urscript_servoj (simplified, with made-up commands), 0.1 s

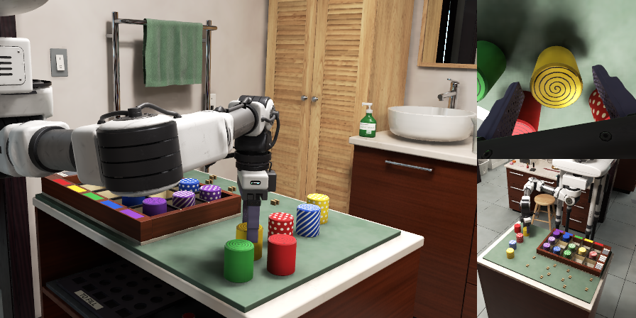R joints 93 96 -85 120 98 -91 67, 591 -227 72, 0 0 -100, 65 76 0, 76. Torso joints 621. Base. Camera -63 -834 405, 70 69 -22, 71 -71 3
servoj([1.6272, 1.6810, -1.4868, 2.0908, 1.7117, -1.5882, 1.1728])
rq_move(79)
set_torso([0.621])
set_base([0.000, 0.000, 0.0000])

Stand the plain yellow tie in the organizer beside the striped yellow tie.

rq_move(151)
set_base([0.000, 0.000, -0.0001])
